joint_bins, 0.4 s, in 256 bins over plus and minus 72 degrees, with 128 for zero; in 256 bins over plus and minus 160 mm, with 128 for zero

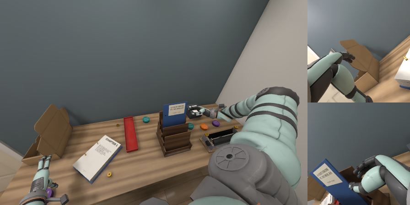R joints 45 102 -108 78 -101 -89 -23, 342 -541 213, 32 94 -9, 92 -33 -21, 21, tips 13 23 104, 20 56 105, 5 56 105. L joints 6 27 -25 113 -15 -43 64, 502 185 100, 64 -6 -77, -76 7 -64, 81, tips 13 25 95, 18 -104 95, 3 -104 96. Torso joints 283. Base. Camera 108 -55 645, 62 -49 -61, -59 -81 5

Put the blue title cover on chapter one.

130 130 129 135 125 135 122 68 128 128 128 128 128 128 128 128 128 128 128 128 128 128 128 128 255 128 128 128 128 128 128 128 128 128 128 128 128 128
